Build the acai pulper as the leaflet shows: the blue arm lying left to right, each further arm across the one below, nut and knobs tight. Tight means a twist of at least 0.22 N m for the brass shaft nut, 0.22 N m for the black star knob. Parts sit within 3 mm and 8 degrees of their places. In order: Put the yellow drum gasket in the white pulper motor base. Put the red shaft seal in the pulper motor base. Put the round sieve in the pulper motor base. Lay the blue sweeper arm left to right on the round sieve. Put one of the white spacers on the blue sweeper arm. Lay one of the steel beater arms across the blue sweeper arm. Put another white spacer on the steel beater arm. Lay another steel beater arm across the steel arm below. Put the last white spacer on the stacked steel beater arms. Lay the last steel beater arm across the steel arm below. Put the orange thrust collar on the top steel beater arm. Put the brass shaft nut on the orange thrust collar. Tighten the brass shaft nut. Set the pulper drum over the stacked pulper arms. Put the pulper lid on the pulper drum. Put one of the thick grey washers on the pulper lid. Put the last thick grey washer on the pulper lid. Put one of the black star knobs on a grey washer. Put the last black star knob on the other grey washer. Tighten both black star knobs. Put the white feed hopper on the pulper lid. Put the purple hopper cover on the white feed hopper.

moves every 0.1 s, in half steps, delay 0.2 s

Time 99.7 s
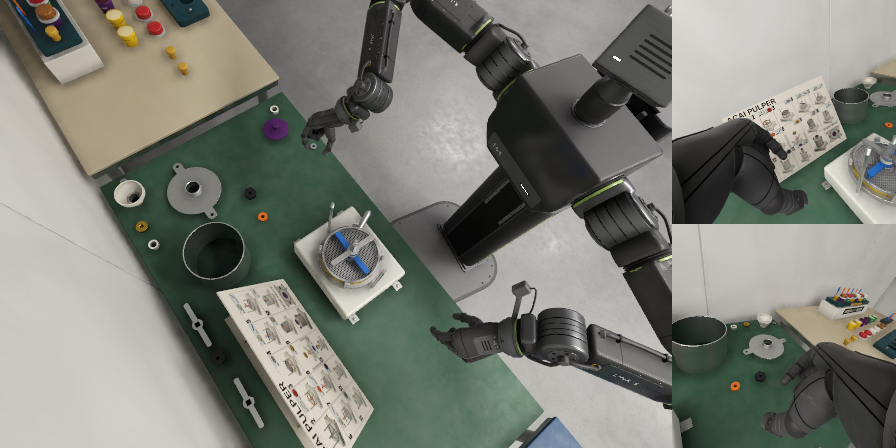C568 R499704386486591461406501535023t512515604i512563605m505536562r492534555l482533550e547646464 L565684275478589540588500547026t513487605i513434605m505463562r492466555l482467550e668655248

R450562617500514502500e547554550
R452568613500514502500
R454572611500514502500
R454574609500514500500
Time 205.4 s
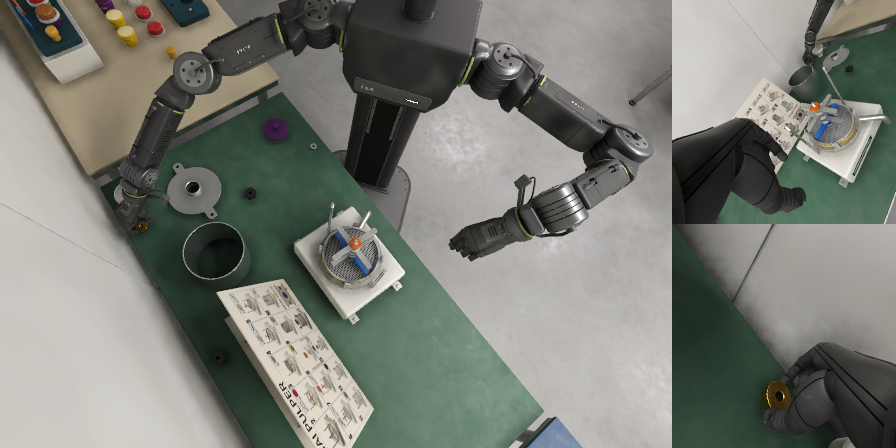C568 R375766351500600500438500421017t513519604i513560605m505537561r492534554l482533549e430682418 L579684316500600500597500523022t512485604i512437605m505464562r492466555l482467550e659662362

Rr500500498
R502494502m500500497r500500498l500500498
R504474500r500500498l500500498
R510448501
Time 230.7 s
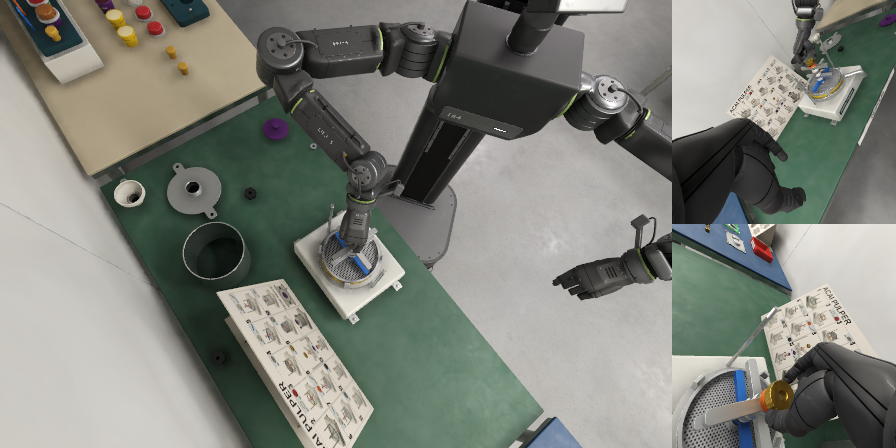C568 R526715326501600501467501406016t511519604i512559605m505537555r492534549l482533544e482651399 L632684298500600500597500523022t512485604i512437605m505464562r492466555l482467550e712662344

hold
R502496502500506502500
Rt505516496r499501499l500501499
R502496502
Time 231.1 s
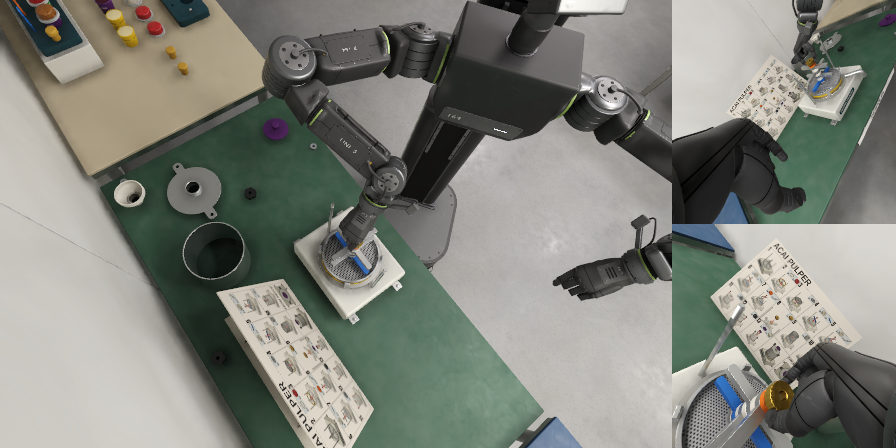C568 R526714326500600499439499421017t511519604i512559605m505538553r492535548l482534543e485647393 L632685298500600500597500523022t512485604i512437605m505464562r492466555l482467550e712662344

R502496502500498500500t503510498i502488497
R502496502500494500500t500502500i500498500r501499501l500499501
R502496502500488500500t500499500i500501500l500499501
R502496502500476500500t500499500i500501500
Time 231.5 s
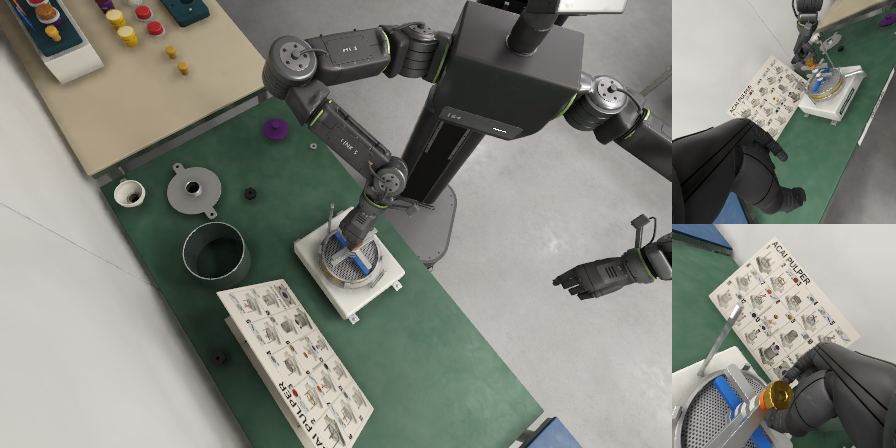C568 R526714326500600500438500421017t512519604i512559605m505538553r491535547l482535543e486646392 L632684298500600500597500523022t512485604i512437605m505464562r492466555l482467550e712662344

R502498502500456500500t500498500i500501500
R500500502500422500500t500497500i501502500e475508560
R498500504500396500500t500496500i501503500
R498500504500378500500t500498500i500503500m500500501e473522577
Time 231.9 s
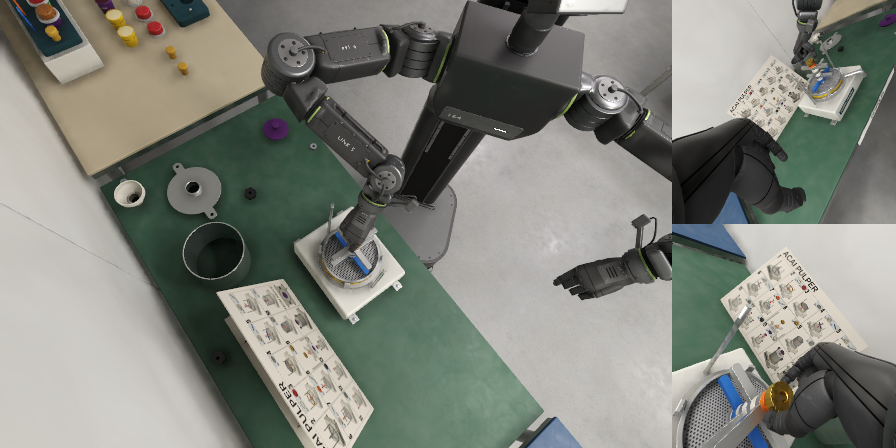C568 R527714326500600500454500411021t511517604i512562606m505538553r493534548l482534543e483647398 L633685298500600500597500523022t512485604i512437605m505464562r492466555l482467550e712662344

R498498504500374498500t501500500m500499504r499500502l501499502
R498498502500376498500m500500505r499501504l501499505
R498496498498380498500i500500499m500500505r499499504e495522509
R498496496498380496500m500500505r500500502l500500502
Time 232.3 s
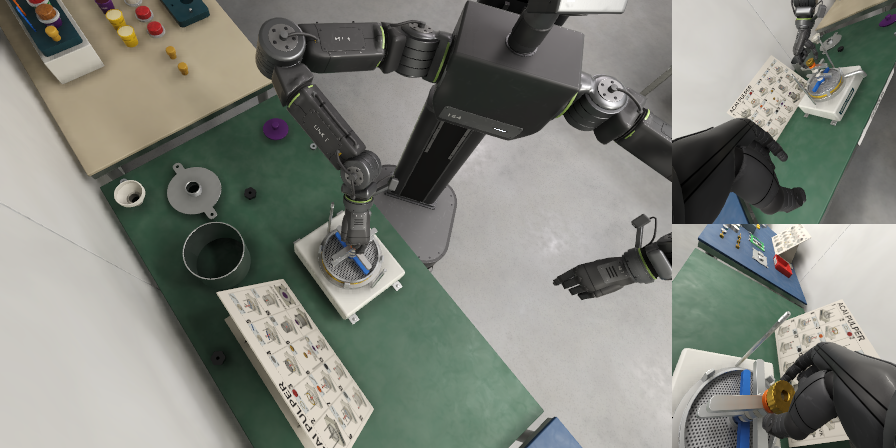C568 R526715327499600502522502402024t512514604i512565606m505537555r492534549l482533544e479650408 L632684298500600500597500523022t512485604i512437605m505464562r492466555l482467550e712663344

R500496498498376496500m500499504r500500502l500500502
R502496500500372496500m500499503r500500503
R504496502500370496500r500500502e523520422
R504498502502370496500r500500502l500500501
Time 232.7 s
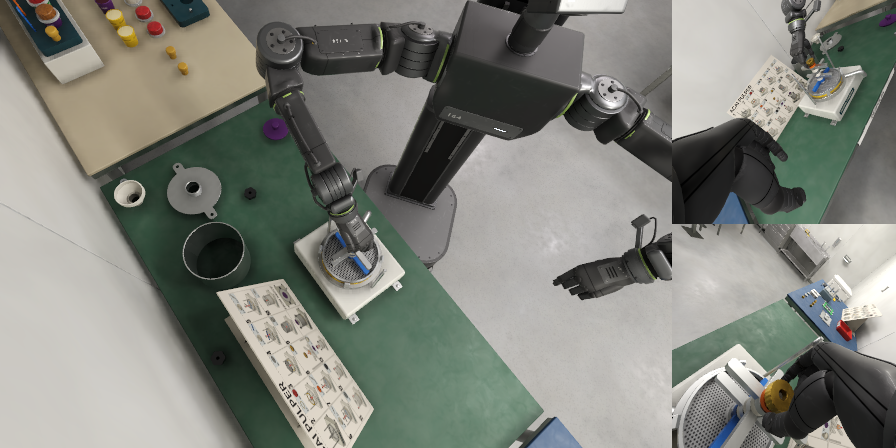C568 R526714326498600500580502440023t512515604i512565605m505537561r492534553l482533548e480655404 L632684298500600500597500523022t512485604i512437605m505464562r492466555l482467550e712662344

R504496502502380496500r500500501e538506408
R504496502502418498500
R502496502500458498500
R500498504500486500500
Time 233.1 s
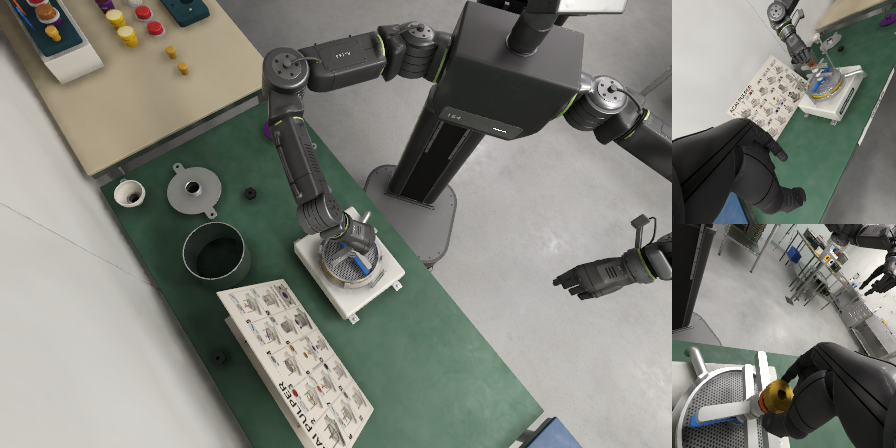C568 R526714326499600499600501502023t512515604i512565605m505536562r492534555l482533550e484657393 L632684298500600500597500523022t512485604i512437605m505464562r492466555l482467550e712662344

hold
hold
hold
R502500502500506500500t501505500i501496500
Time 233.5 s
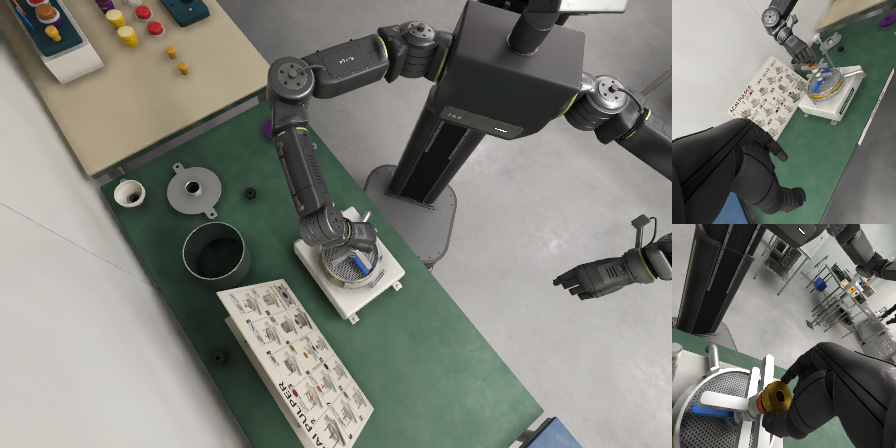C568 R526714326500600499598500520023t512515604i512565605m505536562r492534555l482533550e485657389 L632684298500600500597500523022t512485604i512437605m505464562r492466555l482467550e713662344

R502500502500512500500
R500500502500524500500i500496500
R500498504500540500500t500499500i500496500
R500500504500568500500e480492546
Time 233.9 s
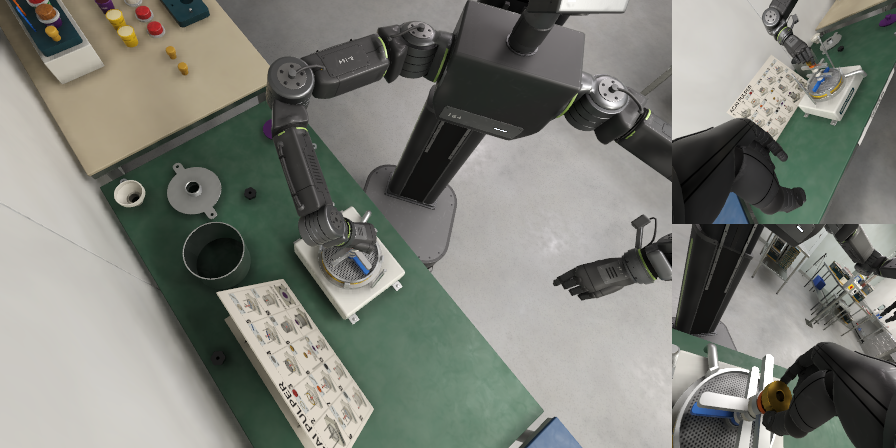C568 R526714326500600499598500518020t512516604i513562605m505536562r492534555l482533550e485657390 L632685298500600500597500523022t512485604i512437605m505464562r492466555l482467550e713662344

R500500504500596500500i500496500
R500498502498616500500t501504500i500499500
R500496502498624500500t501511498i501492498m500500499r500500499l500500499e479474574
R500496502496624498500t502518496i502486496m500500497r500500497l501500498
